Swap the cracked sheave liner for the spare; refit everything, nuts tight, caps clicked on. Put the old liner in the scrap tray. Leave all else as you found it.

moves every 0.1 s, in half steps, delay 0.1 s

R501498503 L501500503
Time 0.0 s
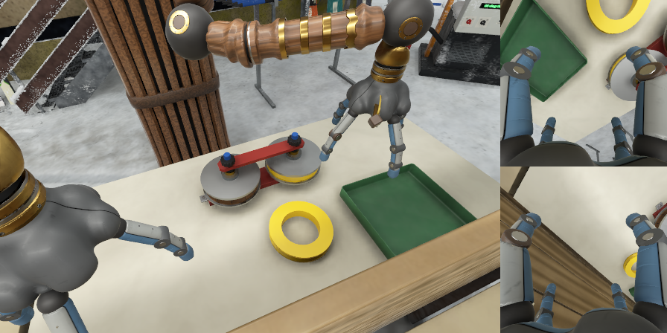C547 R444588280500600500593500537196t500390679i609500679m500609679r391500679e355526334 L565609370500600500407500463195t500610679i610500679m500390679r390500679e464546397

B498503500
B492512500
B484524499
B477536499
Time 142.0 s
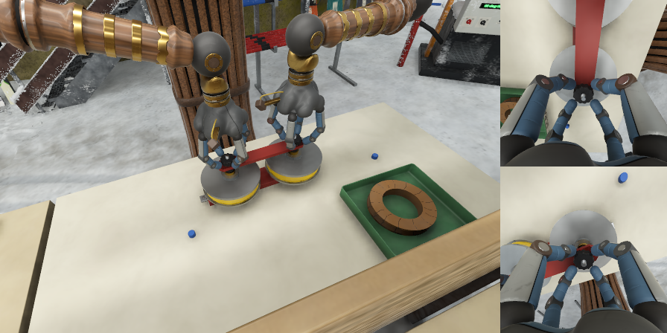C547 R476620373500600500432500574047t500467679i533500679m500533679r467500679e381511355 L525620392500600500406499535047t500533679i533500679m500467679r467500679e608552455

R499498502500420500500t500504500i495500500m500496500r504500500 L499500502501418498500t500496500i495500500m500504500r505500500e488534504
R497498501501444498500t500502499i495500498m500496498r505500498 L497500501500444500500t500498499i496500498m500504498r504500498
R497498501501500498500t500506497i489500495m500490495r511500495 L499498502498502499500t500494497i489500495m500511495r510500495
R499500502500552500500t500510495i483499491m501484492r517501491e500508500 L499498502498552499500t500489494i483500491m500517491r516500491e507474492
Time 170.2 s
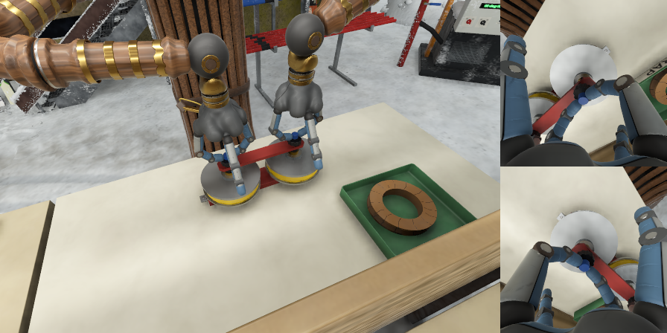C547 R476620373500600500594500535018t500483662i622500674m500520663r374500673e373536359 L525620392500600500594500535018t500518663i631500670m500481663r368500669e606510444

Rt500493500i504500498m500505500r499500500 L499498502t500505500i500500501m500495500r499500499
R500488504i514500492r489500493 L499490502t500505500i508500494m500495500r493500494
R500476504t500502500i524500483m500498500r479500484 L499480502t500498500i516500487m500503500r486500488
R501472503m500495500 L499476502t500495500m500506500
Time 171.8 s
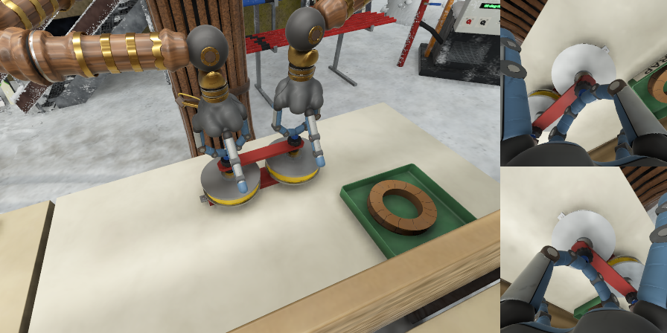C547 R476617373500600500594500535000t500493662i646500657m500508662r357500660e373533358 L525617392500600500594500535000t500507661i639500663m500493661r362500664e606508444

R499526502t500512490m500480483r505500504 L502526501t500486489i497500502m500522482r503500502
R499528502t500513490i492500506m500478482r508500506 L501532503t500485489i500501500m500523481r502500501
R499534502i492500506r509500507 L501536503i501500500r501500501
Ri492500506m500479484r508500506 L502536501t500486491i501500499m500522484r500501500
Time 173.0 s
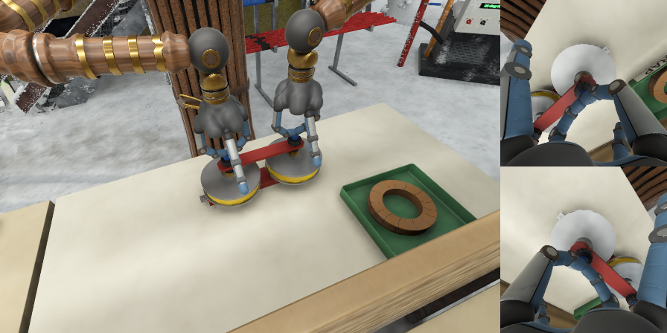C547 R476618373500600500594500535000t500492660i645500658m500508660r355500658e374535358 L525618392500600500594500535000t500506660i623500674m500493660r375500674e606510444

R497484503t500477504m500518503 L501486503t500516502i519500487m500485502r485500489
R498486506t500490501m500510501 L498486506t500517502i519500486m500482502
Rt500502499m500504500 Li513500490
Rt500507499
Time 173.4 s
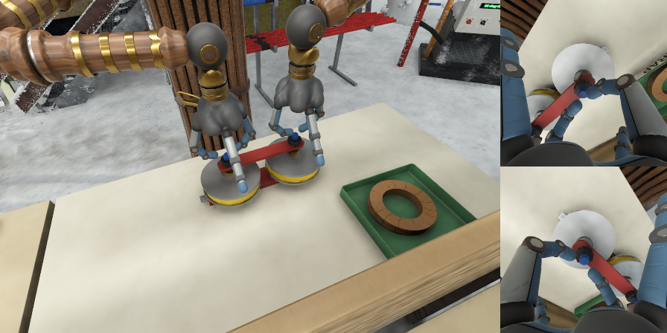C547 R476616373500600500594500535038t500469664i646500658m500526663r354500658e373533358 L525616392500600500594500535023t500522663i642500661m500480662r364500666e606507444

R499508502m500499500 L499508502i504500496r495500496
R500516500 L500516500i502500498r495500496
R499518502 L500518500i502500498r495500496
R499516502t500502500m500498500 L499516502t500498500i502500498m500501500r494500494
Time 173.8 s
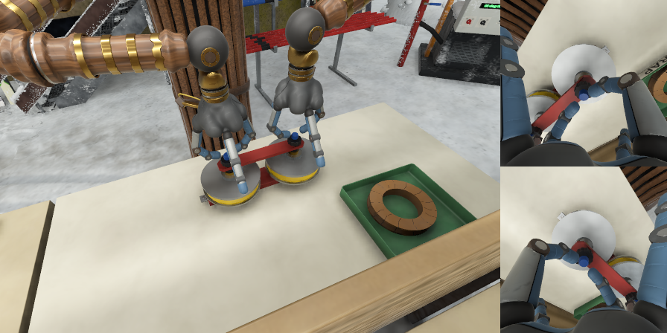C547 R476618373500600500594500535031t500475663i646500658m500525663r354500658e373534358 L525618392500600500594500535030t500525663i643500660m500475663r360500663e606508444

R499512502t500505500m500493500e509502499 L499512504t500495500m500507500
R499506502t500505500m500495500 L499506504t500495500m500510500r496500496
R499502502t500505500m500495500 L499502502t500495500i503500497m500505500
Rt500505500m500495500 L499502502t500495500m500505500
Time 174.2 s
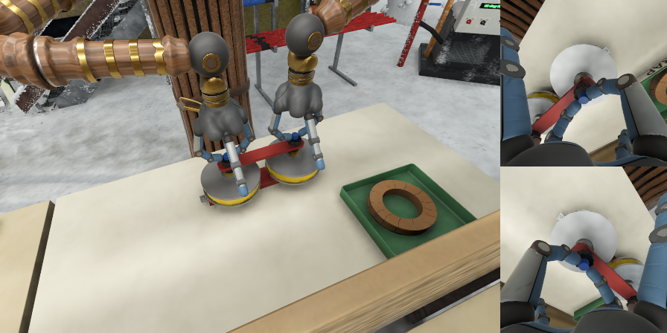C547 R476620373500600500594500535021t500480663i646500658m500520663r354500658e374535358 L525620392500600500594500535019t500520663i643500661m500481663r359500662e606510444

Rt500501499m500498499 Lt500500499m500501499
Rt500502498i497500503m500495497r501500501 Lt500498498i502500498m500505497r497500497
Rt500504496i492500506m500492494r505500505 Lt500496496i498500501m500509494r501500501
Rt500506495m500490493r508500507 Lt500494496i494500504m500510493r505500504
Rt500505496i492500506m500491494r508500507 Li493500505r507500505
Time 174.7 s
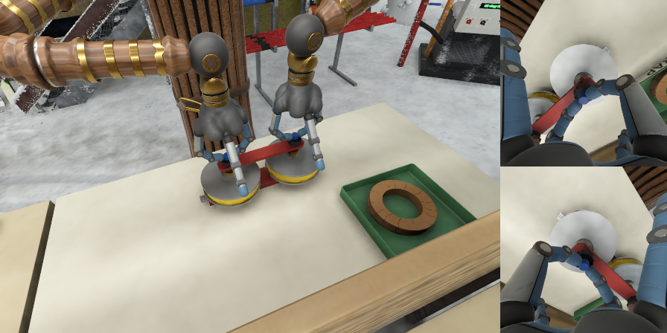C547 R476620373500600500594500535016t500482662i643500660m500518663r356500659e374535358 L525620392500600500594500535016t500518662i640500663m500483663r360500663e606510443

Rt500506497i492500506r508500506 L501498503i495500504m500510494r508500506
R499496504t500505497i492500505r509500506 L501496503i498500501r508500506
Ri492500505m499491494r507500505 Lr508500505
R499496502i492500505r508500505 Lr504500503
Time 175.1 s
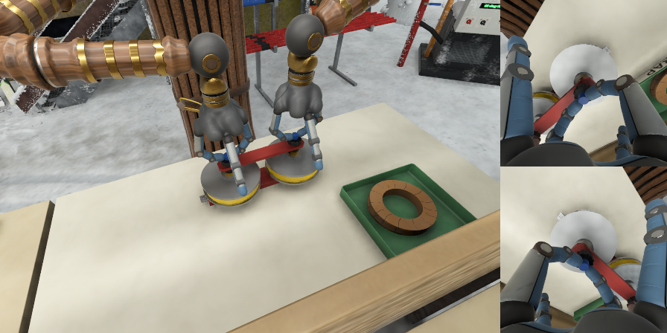C547 R476620373500600500594500535015t500483662i633500668m500517662r366500668e374535358 L525620392500600500594500535015t500518662i629500671m500483663r367500669e606510444

Ri492500505m500490494r508500505 Li502500498
Ri492500505r506500503 Lr502500501
Rt500505497i494500503m500492495r504500502 Lt500496497i505500497m500509494r501500500
Rt500502499i500500499m500496498r499500499 Lt500498499i503500498m500504498
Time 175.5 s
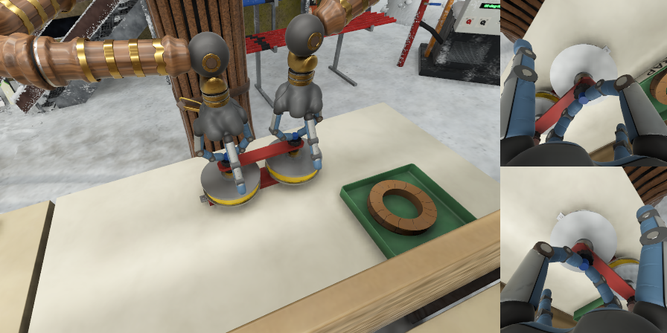C547 R476620373500600500594500535015t500483662i623500673m500517663r375500673e374535358 L525620392500600500594500535015t500518662i623500674m500483663r372500672e606510444

Rt500499500i505500497m500500499r496500498 Lt500501500i501500499m500499500r495500497
Rm500501500 Lr494500497
Rt500498499m500502499 L499496502t500502499m500498499r494500496
R499486502t500498499m500502499 L499484502t500503499m500498499
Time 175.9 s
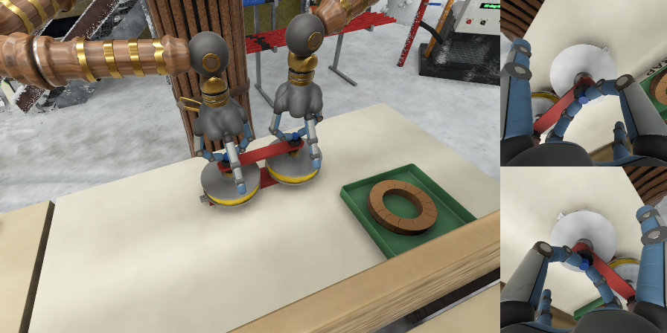C547 R476620373500600500594500535017t500482663i624500673m500518663r374500672e374535358 L525620392500600500594500535017t500519663i625500673m500482664r376500674e606510444

R499470502t500495500i502500499m500504499r499500499 L499470502t500505500i504500498m500495499r495500497
R499450504t500490500i510500493m500510500r491500494 L499452502t500510501i511500493m500490500r489500492e499468504
R499436504t500498500i514500491m500502500r487500490 L499436502t500502501i514500490m500497500r488500491
R497418501t500495500i514500491m500505500r486500490 L500418504t500505501i509500493m500494501
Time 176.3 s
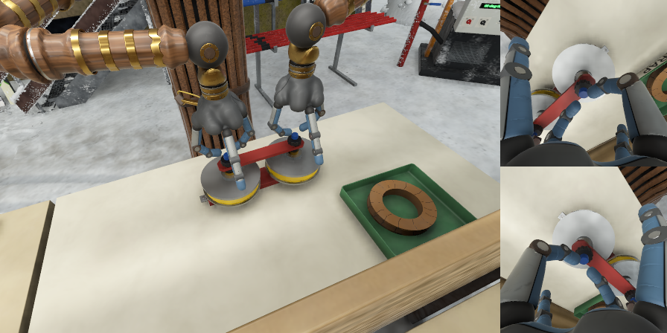C547 R476614373500600500594500535027t500477662i628500670m500523662r371500670e373532358 L525614392500600500594500535028t500524662i629500671m500477662r368500669e607506445

R493406502t500493500i510500492m500507500r490500492e497444497 L503404508t500506500i505500496m500493500r491500493e506442524
R474396501t500492501i506500495r493500495 L519396516i505500496r494500495e514436542
R451394500i504500496 L538396530t500504500i506500495r495500496e521438562
R422420497r498500498 L562420550i505500496e534454588
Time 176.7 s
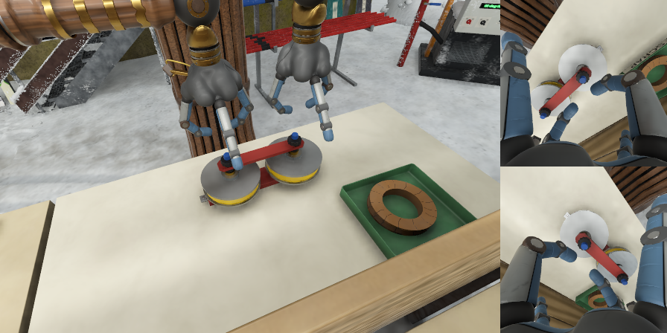C547 R473594373500600500594500535042t500469662i641500662m500530662r356500659e370520358 L527594393500600500594500535043t500532663i635500667m500469663r357500660e608493451

R394452496 L582452566i505500496r499500499e546472612
R386482494 L588480571e545490616
R393498493i503500497r497500497 L586498566i505500496r499500499e537500609
R420510495 L565510549i505500496r498500498e525508578
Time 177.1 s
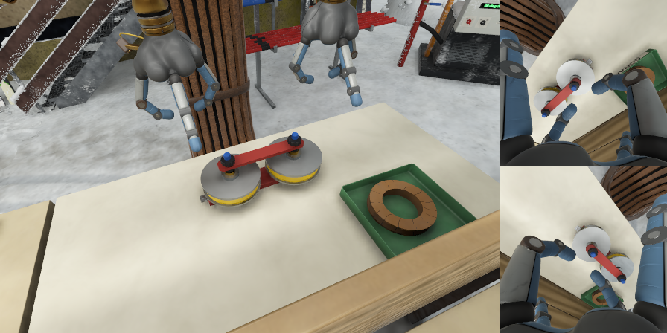C547 R453582372501600500594499535046t500467663i642500661m500533662r357500660e348513367 L543582406500600499594501535046t500533663i639500664m500467663r356500659e617485475

R452516496i503500497 L540514530i505500496e512510541
R477512498i503500497 L518512514i505500495
Ri503500497
R497500501499500502500i503500497
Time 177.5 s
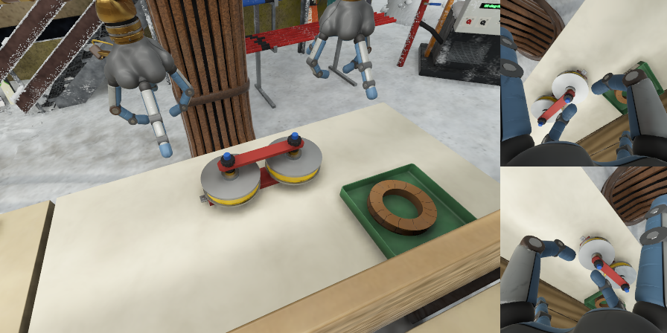C547 R441584371501600500594499535046t500467663i640500663m500533662r356500660e336515375 L553584413499600500594501535046t500533663i644500660m500467663r356500659e621486488

Ri506500494 Lr497500497
hold
hold
hold
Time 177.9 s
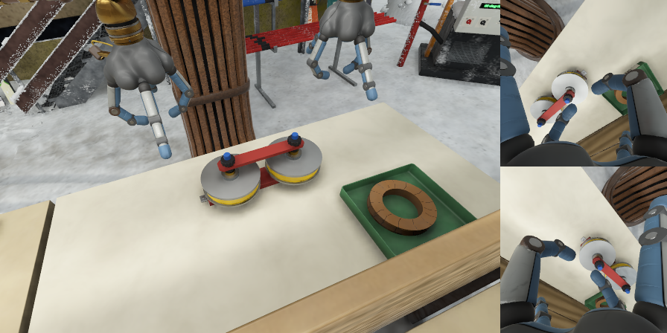C547 R441584371500600500594500535046t500467663i639500663m500533662r356500660e337515375 L553584413500600500594500535046t500533663i646500657m500467663r356500660e621486487

R501498503
hold
hold
hold
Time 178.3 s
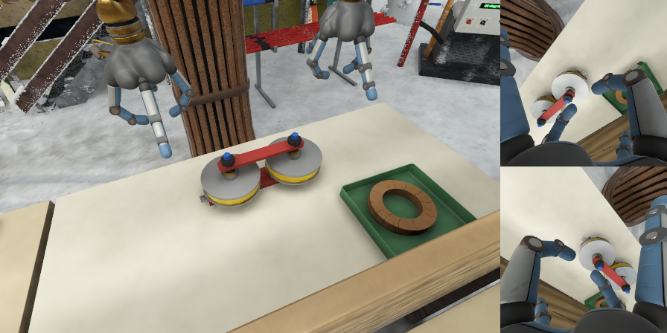C547 R441584371500600500594500535046t500467663i640500663m500533662r356500660e337515375 L553584413500600500594500535046t500533663i646500657m500467663r356500660e621486487

hold
hold
hold
hold
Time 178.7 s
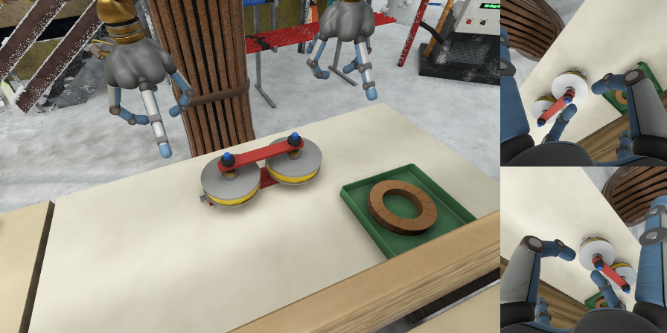C547 R441584371500600500594500535046t500467663i640500663m500533662r356500660e337515375 L553584413500600500594500535046t500533663i646500657m500467663r356500660e621486487

hold
hold
hold
hold
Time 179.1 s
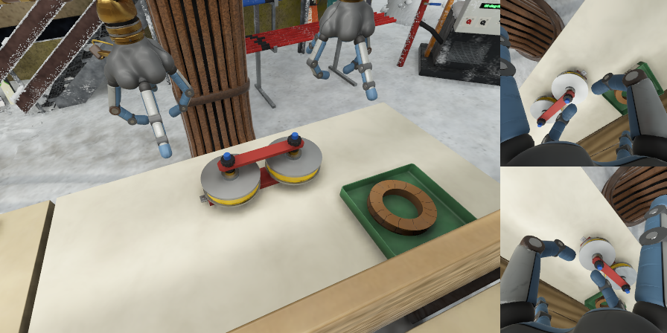C547 R441584371500600500594500535046t500467663i640500663m500533662r356500660e337515375 L553584413500600500594500535046t500533663i646500657m500467663r356500660e621486487

done
